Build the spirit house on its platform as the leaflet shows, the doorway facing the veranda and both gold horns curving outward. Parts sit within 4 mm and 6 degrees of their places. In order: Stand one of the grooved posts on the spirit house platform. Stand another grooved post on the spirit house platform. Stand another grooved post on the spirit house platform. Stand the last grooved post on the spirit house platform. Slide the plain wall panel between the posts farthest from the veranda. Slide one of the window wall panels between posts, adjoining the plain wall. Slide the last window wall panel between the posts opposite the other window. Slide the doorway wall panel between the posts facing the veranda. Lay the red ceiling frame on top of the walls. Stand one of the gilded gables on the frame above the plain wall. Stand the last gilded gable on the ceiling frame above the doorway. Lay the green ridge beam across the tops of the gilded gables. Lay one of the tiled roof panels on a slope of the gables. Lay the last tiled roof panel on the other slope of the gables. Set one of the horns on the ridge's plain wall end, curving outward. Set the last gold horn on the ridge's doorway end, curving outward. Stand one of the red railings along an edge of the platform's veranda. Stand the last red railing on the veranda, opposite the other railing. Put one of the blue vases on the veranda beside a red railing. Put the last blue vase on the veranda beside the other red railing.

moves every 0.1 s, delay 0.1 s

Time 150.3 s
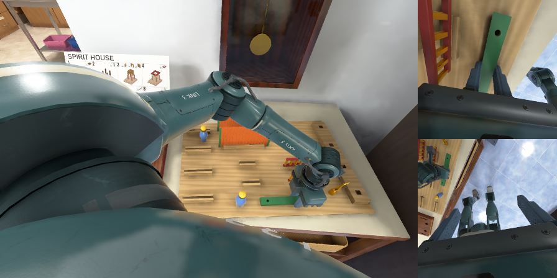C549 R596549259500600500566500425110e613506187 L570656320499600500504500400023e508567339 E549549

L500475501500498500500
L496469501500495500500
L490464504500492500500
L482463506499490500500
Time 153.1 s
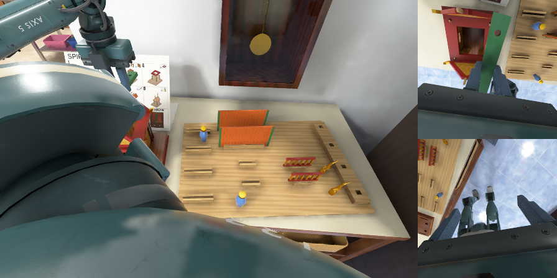C549 R596549259500600500566500425110e613506187 L438583365501600499600499492023e395540306 E549549

L472499511500492500500
L479505508500494500500
L489512504501496501500
L495515501
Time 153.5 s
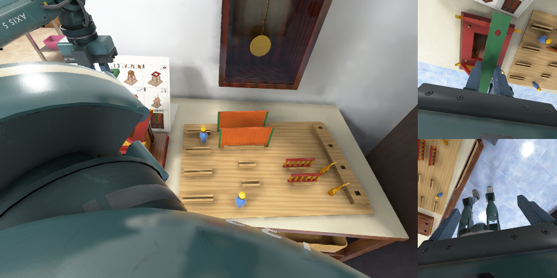C549 R596550259500600500566500425110e613506186 L429585369500600500600500501023e395540303 E549549

L499510500500499500500
hold
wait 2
L500501501
L500503502
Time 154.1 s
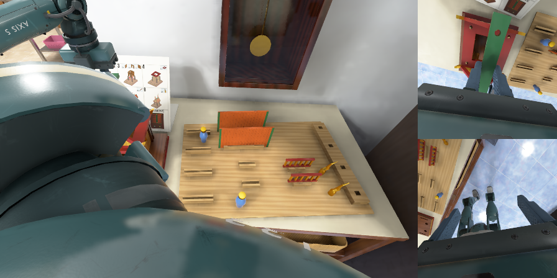C549 R596550259500600500566500425110e613506186 L429587369500600500600500502023e394540303 E549549

L500505503
L500505502
L500506501
L500506500
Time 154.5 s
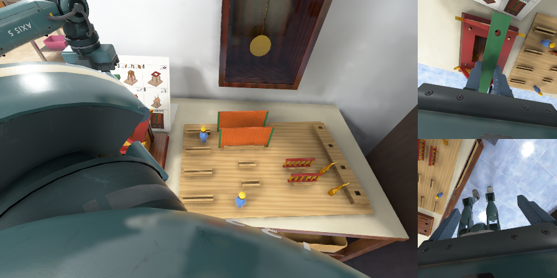C549 R596550259500600500566500425110e613506186 L429589369500600500600500502023e395540303 E549549

L500506500
L500505500
L500506500
L500506500
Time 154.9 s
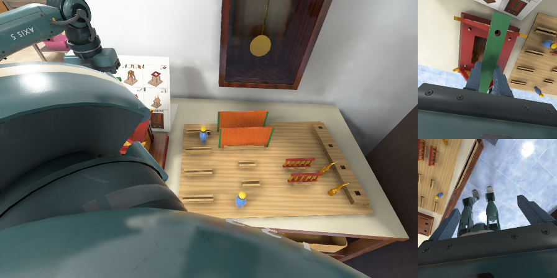C549 R596550259500600500566500425110e613506186 L429592370500600500600500502023e395540303 E549549

L500506500e500505500
L500505500
L500505500
L500506500
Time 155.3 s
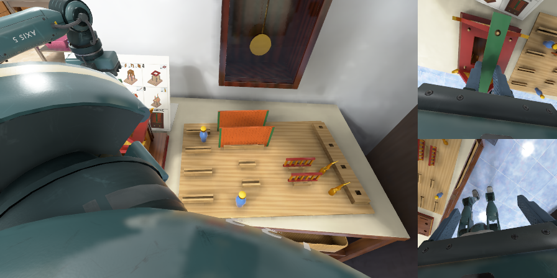C549 R596549259500600500566500425110e613506186 L429593369500600500600500502023e395540303 E549549

L500507500
L500506500500500501500
L500504500
hold
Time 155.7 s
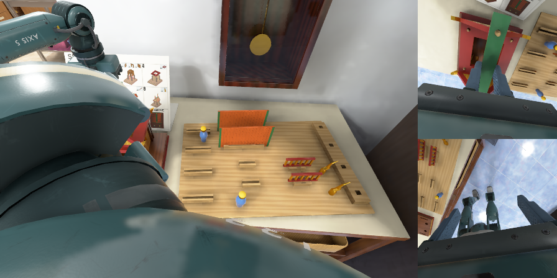C549 R596549259500600500566500425110e613506187 L429596369500600500600500502023e395540304 E549549

hold
L500502500500500500515
hold
hold
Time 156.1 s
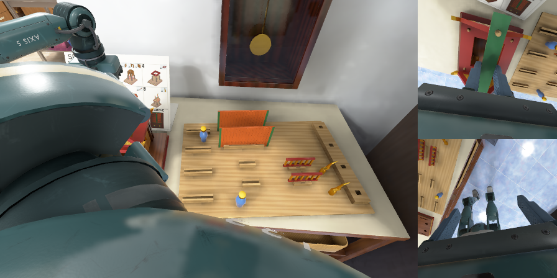C549 R596549259500600500566500425110e613506187 L428596369499600499600501502033e395540304 E549549

hold
L501495500500499499490
L501486500499497499500
L504481500498493500500
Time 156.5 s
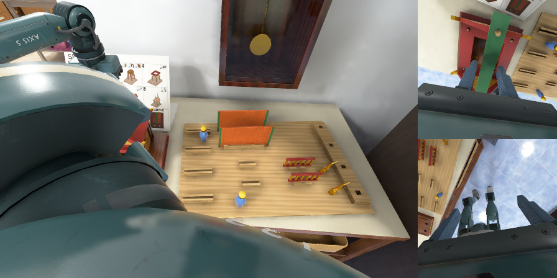C549 R596549259500600500566500425110e613506187 L429594369500600499600500504029e395539304 E549549

L510481499496488500500
L519486499494482499500
L527494499493477498500
L532502499493475498500e509504521
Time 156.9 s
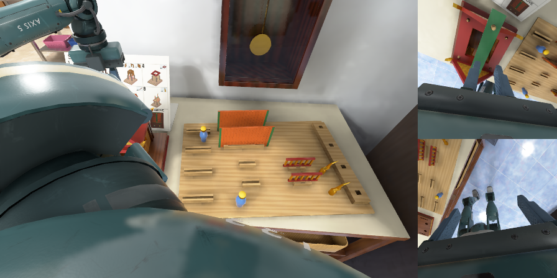C549 R596549259500600500566500425110e613506187 L436588369502600492596500528028e397538309 E549549

L531508499493475497500
L527515499494475496500
L522524499494475496500
L516529500494474495500
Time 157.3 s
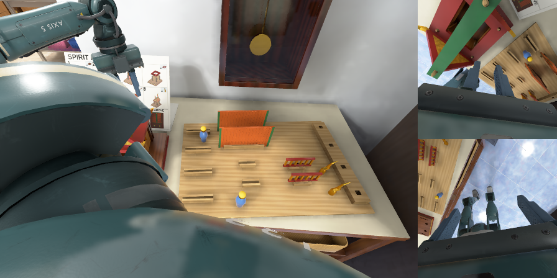C549 R596549259500600500566500425110e613506187 L447594369511598485580500560028e400539315 E549549

L511532500494474495500
L506527500496478495500
L502514500
L500504500500497499500
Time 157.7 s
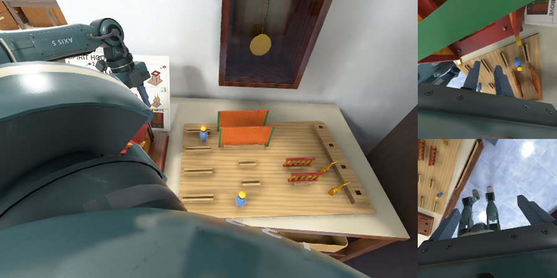C549 R596549259500600500566500425110e613506186 L451605369522596484559500581028e400539315 E549549

L500500500500500500500
hold
B501500496
B504497484
B510493465
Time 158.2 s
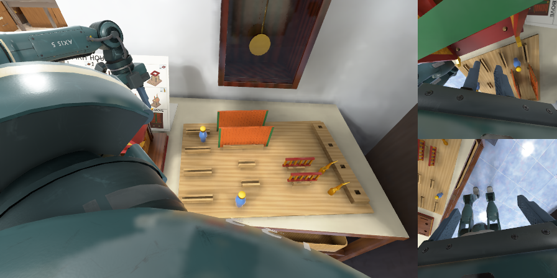C549 R597549259500600500566500425110e614506186 L451605369522596484559500581028e400539315 E549549

B515489448
B517487439
B517486438
B516488444
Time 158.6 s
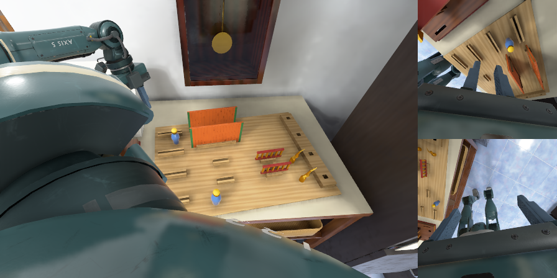C549 R596549259500600500566500424110e613506186 L450605369522596484559500581028e400539315 E549549

B512491457
B507495475
hold
L498500500
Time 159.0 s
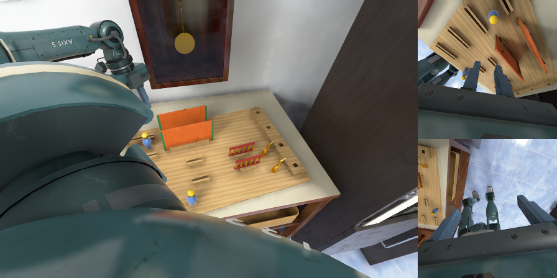C549 R596549259500600500566500425110e613506187 L450605369521596484559500581028e399539315 E549549

hold
hold
hold
hold
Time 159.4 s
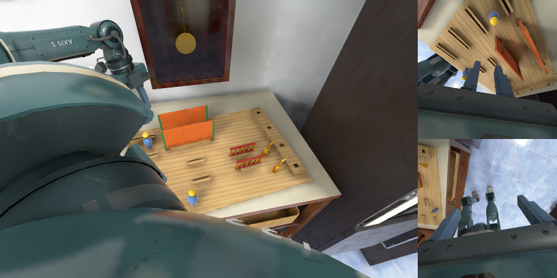C549 R596549259500600500566500425110e613506187 L450605369522596484559500581028e400539315 E549549

hold
L501511500498488497500
L502521500497476494500
L501526501497470493500
L501526502497470492500e494504489
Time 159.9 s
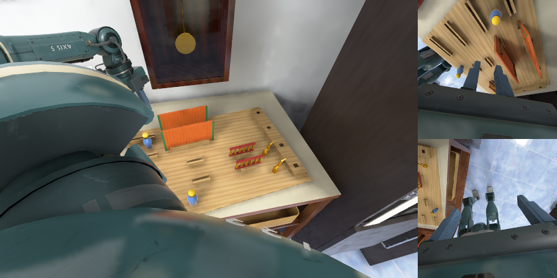C549 R596549259500600500566500425110e613506187 L451610369530595487540500592028e399539313 E549549

Re500502500 L502526502498470492500e494507488
Re501501500 L502526502499470492500e494507486
L501525502501470492500e494504486
L501525503501472492500e496505489
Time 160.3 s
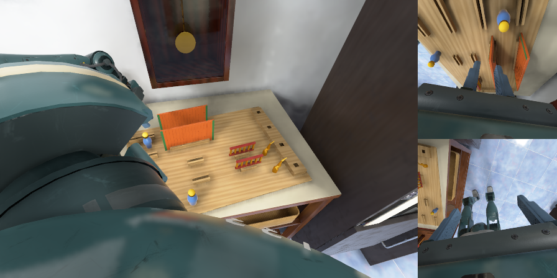C549 R596549259500600500566500425110e613506187 L452621370543590501497500600028e396541308 E549549

L503523503501480494500
L505518503501488497500
L504511502501495499500
hold
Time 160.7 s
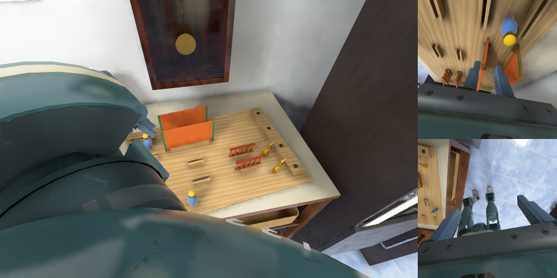C549 R596550259500600500566500425110e613507187 L453631371548587514471500596028e396544308 E549549

hold
hold
L505504498
L509510497
